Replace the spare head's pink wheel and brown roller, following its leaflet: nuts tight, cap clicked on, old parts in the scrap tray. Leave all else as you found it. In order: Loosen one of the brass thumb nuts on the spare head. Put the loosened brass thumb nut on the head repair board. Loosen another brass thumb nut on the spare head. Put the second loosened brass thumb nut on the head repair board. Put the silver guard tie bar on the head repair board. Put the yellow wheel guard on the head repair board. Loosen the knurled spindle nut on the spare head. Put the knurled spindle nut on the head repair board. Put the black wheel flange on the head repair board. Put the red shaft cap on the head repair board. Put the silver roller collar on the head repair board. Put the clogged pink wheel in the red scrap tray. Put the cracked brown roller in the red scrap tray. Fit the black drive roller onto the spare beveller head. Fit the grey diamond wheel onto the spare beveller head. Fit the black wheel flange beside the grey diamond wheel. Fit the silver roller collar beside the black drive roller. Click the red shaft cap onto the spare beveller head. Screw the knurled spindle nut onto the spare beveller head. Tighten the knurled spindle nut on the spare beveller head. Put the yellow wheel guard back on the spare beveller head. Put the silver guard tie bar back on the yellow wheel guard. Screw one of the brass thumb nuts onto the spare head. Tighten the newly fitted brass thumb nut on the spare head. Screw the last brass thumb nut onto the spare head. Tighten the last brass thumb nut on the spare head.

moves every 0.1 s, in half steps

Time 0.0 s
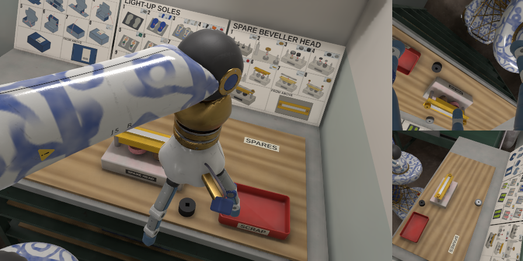C542 R510603323501600500400501509142t500418647i571541647m429541647e447550272

hold
B504498497
B513494489
B524489479
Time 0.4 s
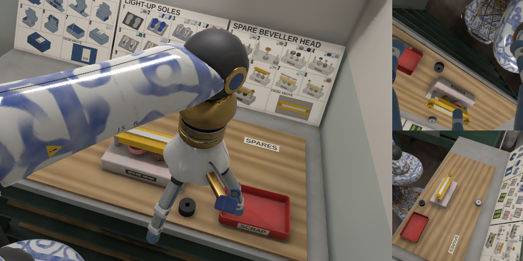C542 R513603324501600500401501511142t500418647i571541647m429541647e448551274

B533484470
B537482466
B536482467
B530485473
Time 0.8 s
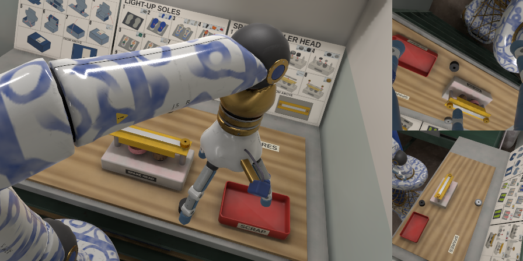C542 R526603332500600500402500520142t500418647i571541647m429541647e457550287

B521490482
B510496492
hold
hold
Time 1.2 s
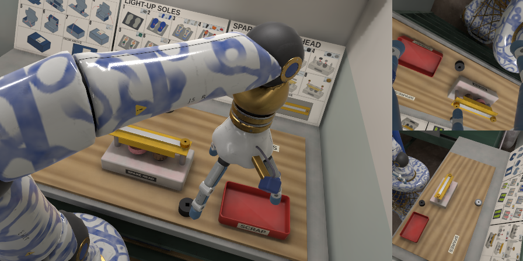C542 R529603333500600500403501523142t500418647i571541647m429541647e460550291

hold
hold
hold
hold
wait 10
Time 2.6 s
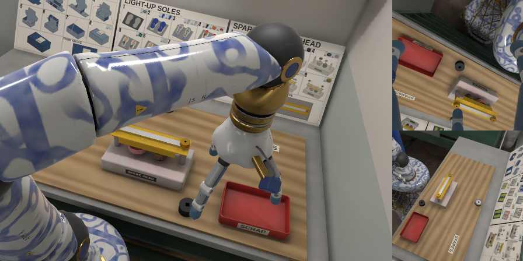C542 R529603333500600500403501523142t500418647i571541647m429541647e460550291

R497504510500502500500t500503500i497499500m503499500
R493510520502506501500t500509500i493496500m507496500
R491516532502516501500t500512500i490494500m510494500
R490518539500528500500t500510500i491494500m509494500
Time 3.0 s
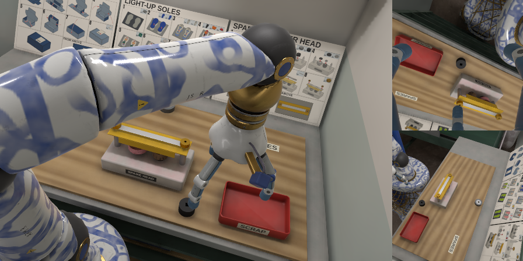C542 R528606338500600500405500531127t500429647i562536647m438536647e460550293

R488520545500544500500t500507500i491495500m509495500
R486522544500558500500t500506500i491495500m509495500
R486520544500570500500t500505500i491495500m509495500
R488518542500576500500t500506500i491495500m509495500
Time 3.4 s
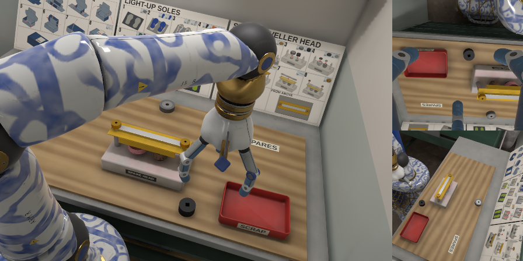C542 R525610348500600499427501569106t500436647i552530647m449530647e459549299

R488520542500578500500t500507500i491495500m509495500
R489520541502578501500t500508500i491494500m509494500
R489518541502578501500t500508499i490494499m510494499
R489518541500578500500t500508499i490494495m510494495
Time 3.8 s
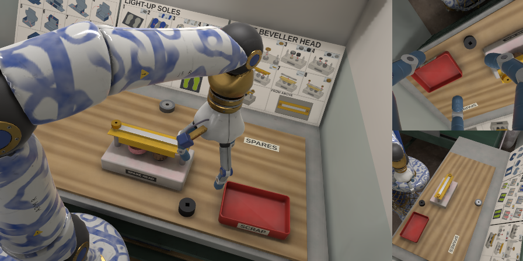C542 R523614356500600500476500597082t500446647i540523646m460523646e459548304

R488520542500578500500t500508500i490494491m510494491
R488520542500578500500t500508500i489494487m511494487
R489520541500578500500t500511495i490494490m510494490
R489520541503578500500t500512491i496498494m504498494
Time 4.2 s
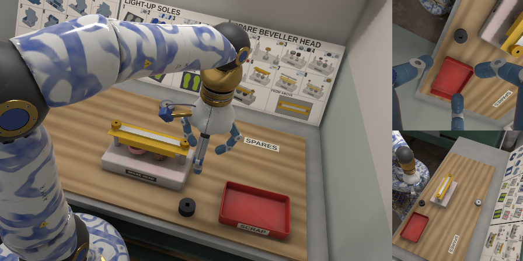C542 R520619365500600499533501595053t500458644i527515633m473515633e460548310

R489518541503578500500t500511488i497498498m503498498
R489518541500578500500t500512491i498499500m502499500
R488520542500578500500t500511497i491495496m509495496
R488520542500578500500t500496504i499499500m501499500
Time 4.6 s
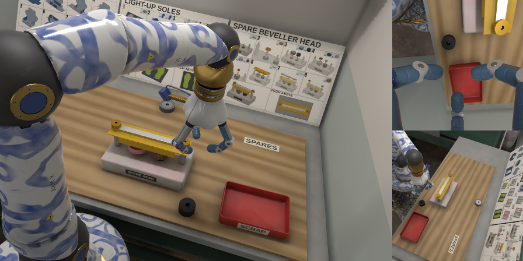C542 R518622373500600499574500567040t500471634i524514632m476514632e462547315

R487518539502578501500t500496501
R489518541503578500500t500499497i503502502m497502502
R489520541501578498500t500504496
R488520542500576500500t500503498i499500500m501500500
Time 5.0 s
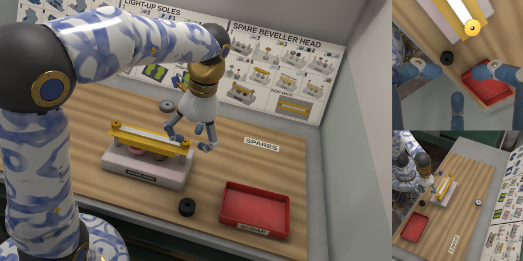C542 R515627383500600500600500509041t500470633i524514633m476514633e463548321

R488520545500570500500t500509496i487492493m513492493
R488520545500564500500t500502499i501500500m499500500
R488520542501548498500i503502501m497502501
R487520539503532500500
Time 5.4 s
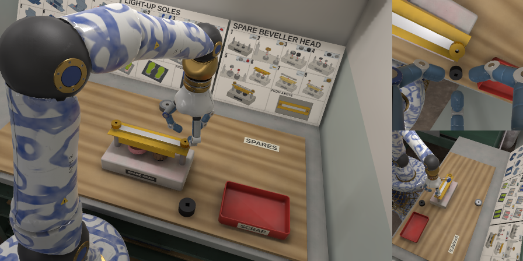C542 R512632392500600500595500469036t500473632i522513632m478513632e465549328

R491516532502518501500
R493510523500508500500
R497506513
hold
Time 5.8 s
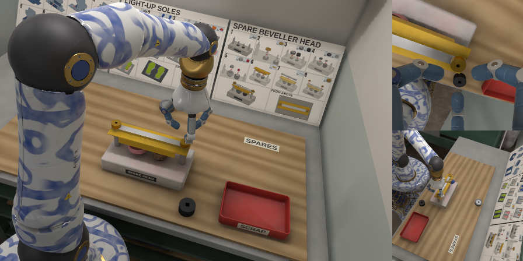C542 R511634396500600499593500463039t500472632i524514632m476514632e466550332

hold
hold
R501512498
R503526497503500500500
R504540498
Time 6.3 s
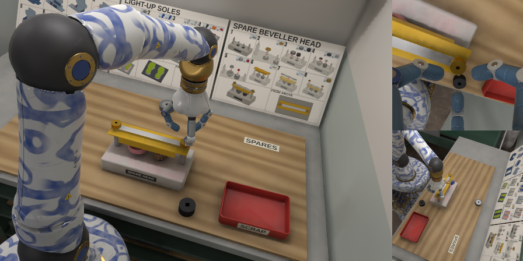C542 R511636396500600500593500463040t500472632i524514632m476514632e466550332

R503544497500500500500
R501540498
R501532498
R500524500
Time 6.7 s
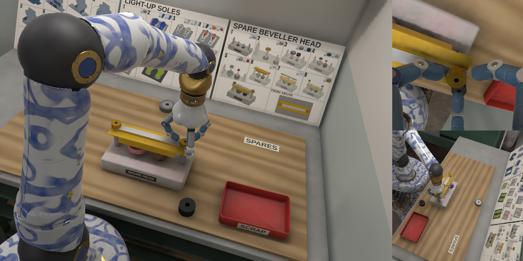C542 R512645396500600500593500463040t500472632i524514632m476514632e467551335

R500518500
R500510500
Rt500499502
Rt500498503
hold
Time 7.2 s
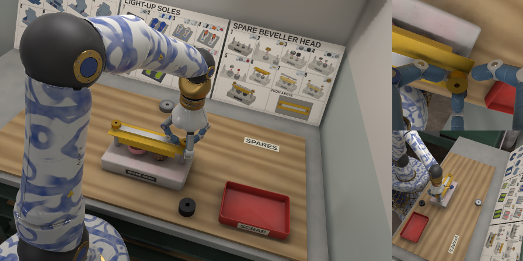C542 R511647396499600501593501463039t500473630i524514632m476514632e468551335

Rt500501503i498499500m502499500
R503496500t500507502i493496500m507496500
R503488500t500501501i497498499m503498499
R500488500t500509496i487492492m513492492
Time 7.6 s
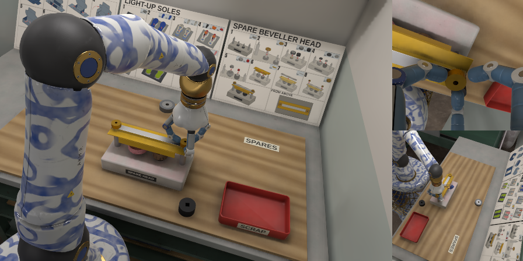C542 R512645396500600501593500463030t500476632i520511632m480511632e467551335

Rt500517489i478487482m522487482
R500498500t500523485i473485475m527485475
Rt500517490i479488483m519489485
Rt500518488i478487481m520488483
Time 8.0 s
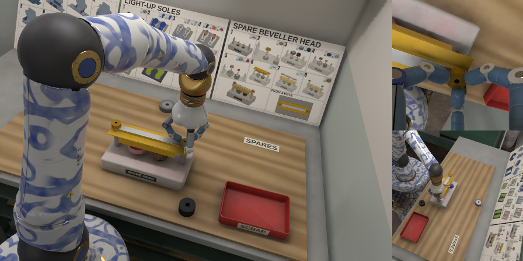C542 R511644396500600500593500463020t500480631i516509630m486508628e467551335

Rt500520486i476485477m522487479
R501502498500496500500t500518486i477486478m521488480
R501502498500480500500t500517488i478487480m520488482
R501502498500456500500t500516489i480488482m519489484
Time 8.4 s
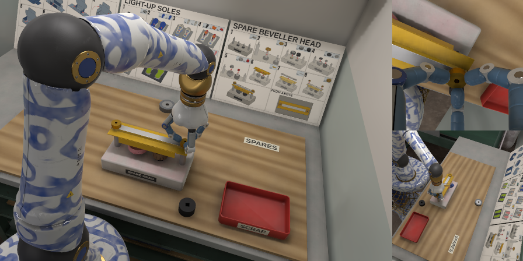C542 R511644396500600501596500473020t500480631i515510630m486508629e467550335

R501502498500424500500t500514489i481488483m518490485
R500502500500398500500t500513491i482489485m517491487
R500502500500386500500i483489486m516491487
R500502497500382500500t500512492m515492488
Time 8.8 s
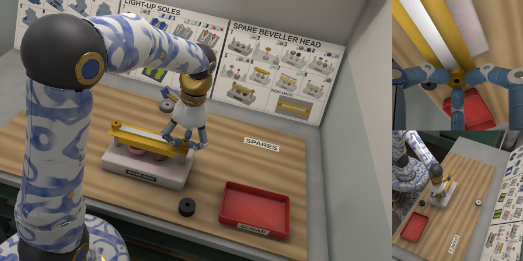C542 R512644396499600500594500534020t500480631i515510630m486508629e468551334

R500502497500384500500i484490487
R500502497500384500500
R500502497500384500500t500511492m514492489
R500502497500382500500
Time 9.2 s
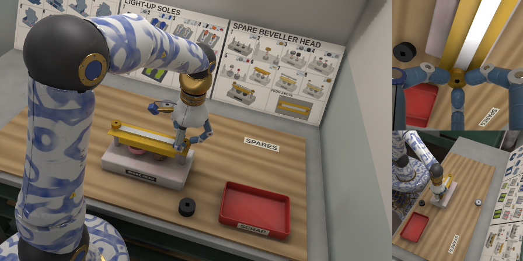C542 R511644397499600500527500596020t500481631i515510630m486508629e469551334

R498502496500382500500
R500502494500382500500t500512492m515492488
R501502496500384500500
R501502496498384499500i484489486m516491487
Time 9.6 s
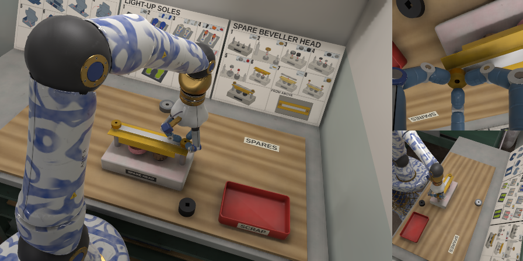C542 R511644397499600500455500589020t500481631i515510630m486509629e470551334

R501502496498382499500
R501502496500382500500
R501502496500384500500
R503502497500384500500
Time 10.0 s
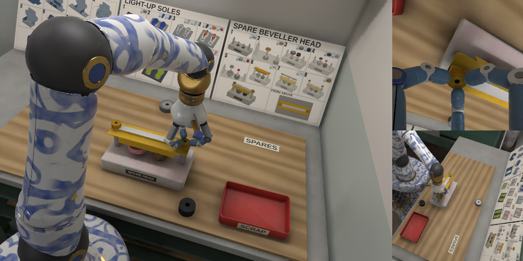C542 R511644396500600500403500526020t500481631i515510630m486509629e470550333

R503502497500382500500
R503502497500386500500t500509494i487491490m513493491
R501502498500410500500t500503498i495497497m505497497
R503502500500440500500t500499500i501500500m500500501
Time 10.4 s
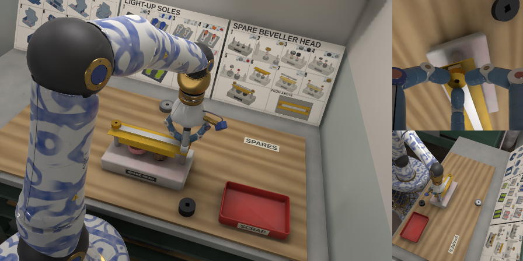C542 R511644396500600500415500447020t500480631i515510630m486508629e471550332

R503502500500482500500t500499500i501501500m499501500
R503502500500524500500t500498500i502501500m498501500
R501502498500568500500t500497500i503501500m497501500
R501502498500598500500t500496500i504502500m497501500
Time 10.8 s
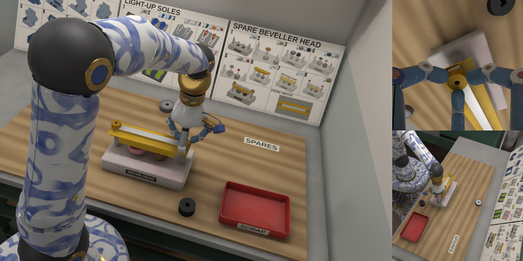C542 R511644396500600500407500463024t500478631i517511630m484510629e471551333

R500500500498614499500i502501500m497501500
R500500500498618499500
R500500500500620500500i500500501m498501501
R500500500500622500500t500499501i502500502m498501502
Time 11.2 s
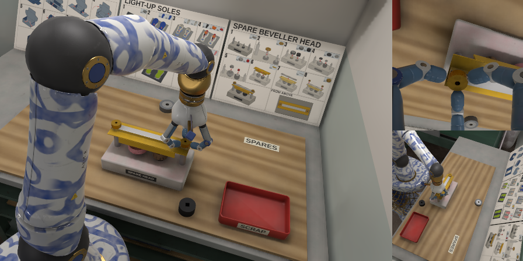C542 R511645396500600500416500555030t500476631i519512630m481511629e470551333

R500500500500622500500m498501503
R500500500500620500500t500499501i502500501m498501502
R500500500500620500500t500500501i502501501
R500500500500620500500t500500501m499501501
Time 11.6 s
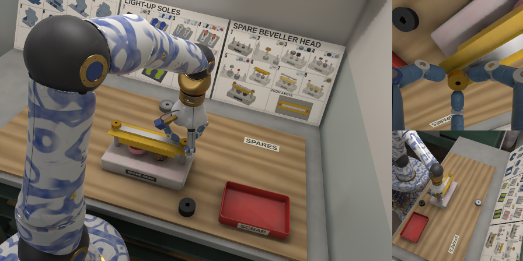C542 R511645396500600500489500599034t500475632i521512632m479512632e469551334

R500500500500620500500
R500500500500620500500
R500500500500622500500
R500500500502620501500
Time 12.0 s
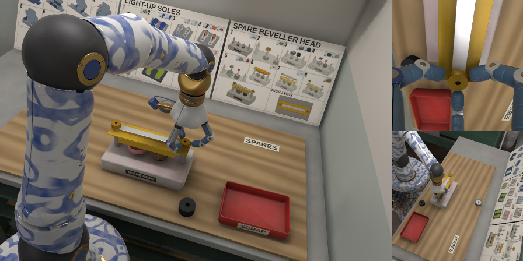C542 R511645396500600500570500572035t500475633i522513632m478513632e468551334

R500500500502620501500
R501500498500622500500
R500500500500620500500
R500500500500620500500
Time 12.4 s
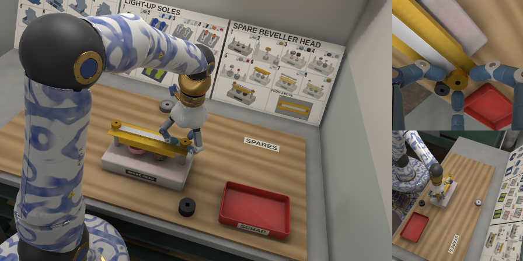C542 R511645396500600501600500492035t500475633i522513632m478513633e468550334

R500498500500620500500
R500500500500620500500
R500500500500620500500
R500500500500620500500
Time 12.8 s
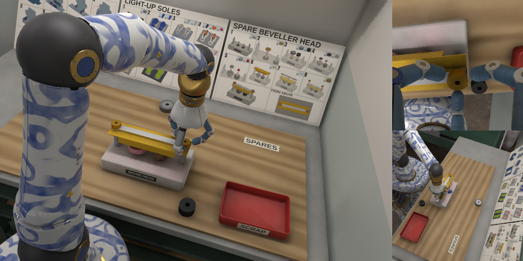C542 R511645396500600501557500418035t500475633i522513632m478513633e467551335

R500500500500618500500
R500500500500610500500t500503500i498499500m502499500
R500500500500586500500t500506500i496498500m504497500
R500500500500556500500
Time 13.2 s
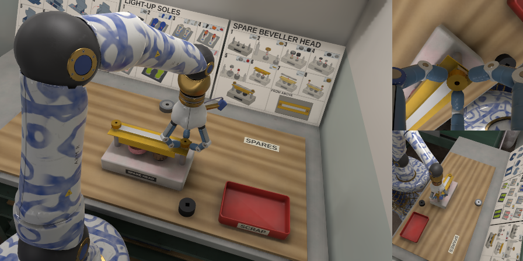C542 R511645396500600501490501400028t500479633i520512632m481511633e466551336

R500500500500528500500t500504500i496497500m504497500
Rt500500499i498498499m503499499
Rt500507495i488493492m512493492
Rt500515489i480488483m520489482
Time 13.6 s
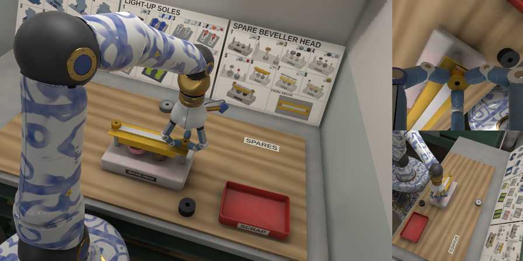C542 R511645396501600500483500401020t500481631i516509631m485508631e466551336

R500498500500498500500t500517488i478488481m522487480
R500498500500482500500t500515490i480489484m520489483
R500498500500462500500t500514491i482490485m519489484
R500498500500430500500t500512492i484491487m517490486
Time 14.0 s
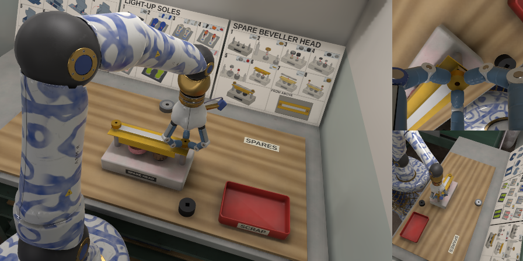C542 R511645396500600500502500400020t500482631i515509631m485509631e466551336

R500498500500402500500t500510493i485491489m515491488
R500498500500386500500t500509494i487492490m514492489
R500498500500380500500i488493491m513493490
R498498499500380500500t500508495i489493492m512493491
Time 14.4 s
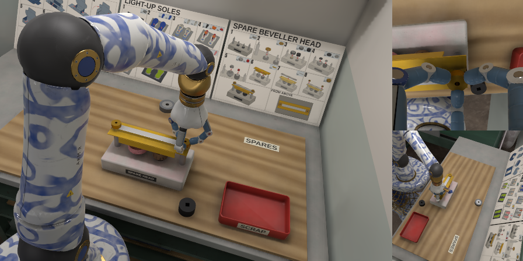C542 R511645396500600500575500434020t500482631i515509631m485509631e467551335

R498498499500380500500
R498498499500378500500i489494492
R498498499500378500500t500507495
R500498497500380500500m511493492
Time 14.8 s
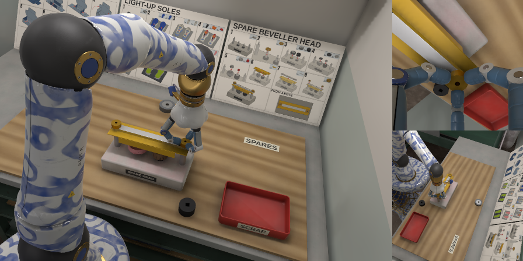C542 R511645396500600500599500516020t500482631i516509631m485509631e468551335

R501498498500380500500
R500498497500380500500
R500498497500378500500
R500498497500380500500
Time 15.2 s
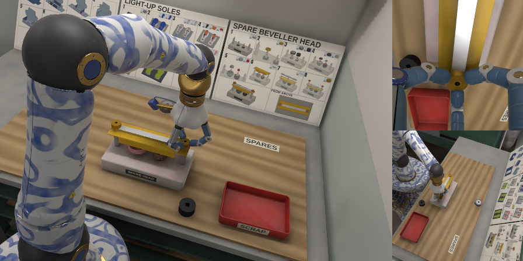C542 R511645396500600500550500586020t500482631i515509631m485509631e468551334

R501498498500380500500
R501498498500380500500
R501498498500380500500
R501498498500380500500
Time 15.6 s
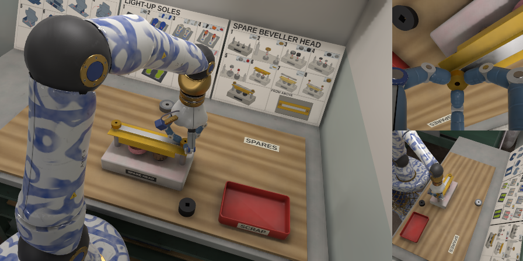C542 R511645396500600500476500597020t500481631i515509631m485509631e469551334

R501498498500380500500
R501498498500378500500
R501498498500378500500
R501498498500380500500
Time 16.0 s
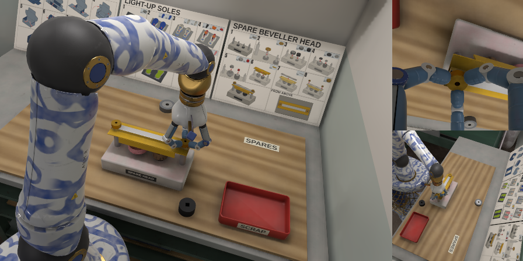C542 R511645396500600500410500543020t500482631i515509631m485509631e470551333

R501498498500380500500
R500498500501382498500
R500498500501390498500t500505497i492495494m509494494
R500498500500414500500t500502499i497498498m503498498
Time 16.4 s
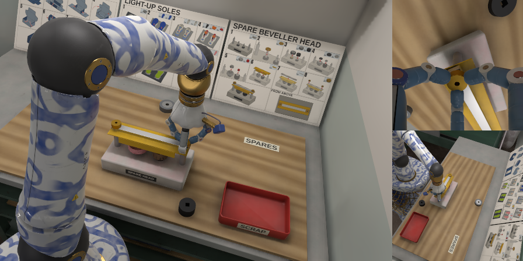C542 R511645396500600500411500454020t500481631i515509631m484508631e471550332

R500498500500446500500t500499500i501500500m500501500
R501498498500490500500t500499500i501501500m499501500
R500498500500528500500t500498500i502501500m499501500
R500498500500568500500t500498500i502501500m498501500
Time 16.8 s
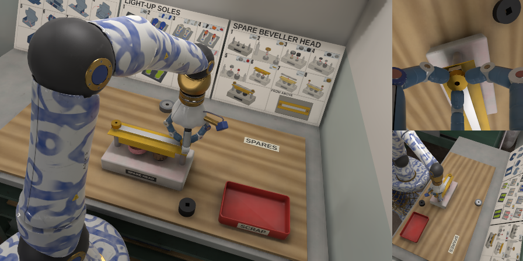C542 R511645396500600500414500449024t500480631i517510631m483510632e471550332

R500500500500598500500t500496500i504502500m497502500
R500500500500614500500i503502500m496502500
R500500500500620500500i502501500
R500500500500622500500i501501500
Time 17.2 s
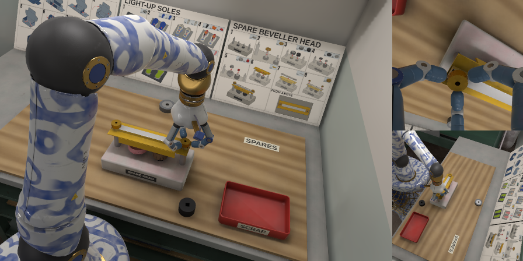C542 R511645396500600500403500525031t500476631i520512631m479512632e470550333

R500500500500620500500t500499501i501501501
R500500500499620502500m499501501
R500500500499620502500t500499501i501501501
R500500500500620500500
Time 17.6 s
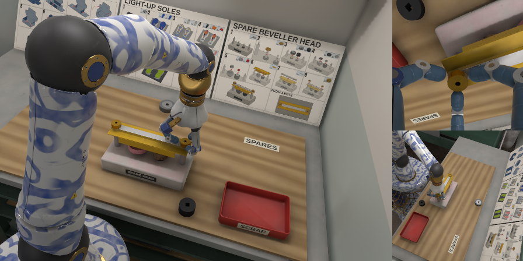C542 R511645396500600499467500595034t500475632i521512632m478512633e470551334

R500500500500620500500
R500500500500620500500
R500500500500622500500
R500500500500620500500
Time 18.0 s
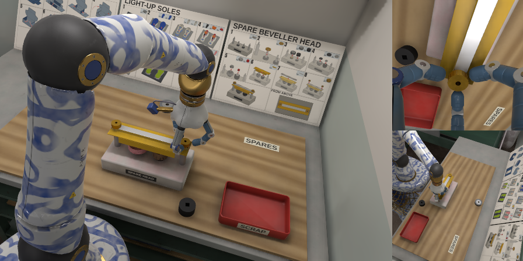C542 R511645396500600500552500585034t500475633i521513632m478513633e469551334

R500498500500620500500
R500500500500622500500
R500500500500620500500
R500500500500620500500
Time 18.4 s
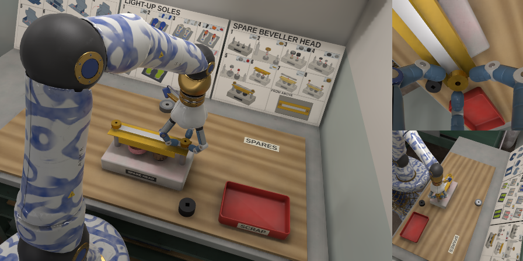C542 R511645396500600500599500514034t500475633i521513632m478513633e468551335

R501500498500620500500
R500500500500620500500
R500500500500620500500
R500500500500620500500
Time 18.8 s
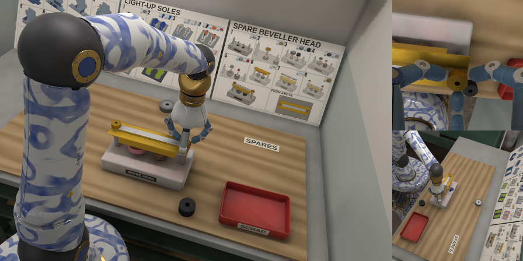C542 R511645396500600500581500441034t500475633i521513632m478513633e467551335

R500500500500620500500
R500500500500618500500
R500500500500610500500t500503500i498499501m503499500
R500498500500586500500t500506500i496498501m504498500
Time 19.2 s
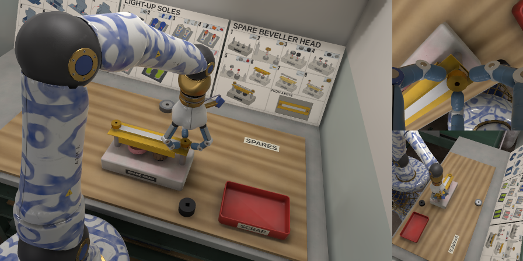C542 R511645396500600500501500400032t500476633i521512633m479512633e466551336

R500498500498556499500i496497500m504497500
R500500500498528499500t500504500i496497500m504497500
Rt500500499i497498498m503498498
Rt500508494i488493491m512493491
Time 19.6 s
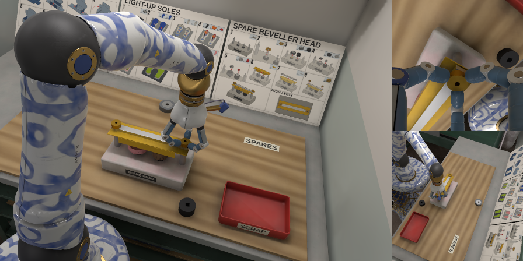C542 R511645396501600500483500402023t500480632i516509632m483509632e466551336

Rt500514490i481489484m519489484
R500498500500496500500t500514490i481489484m519489484
R498498499502482501500t500513492i482490486m518490486
R498498499502462501500t500512492i483490487m517490487
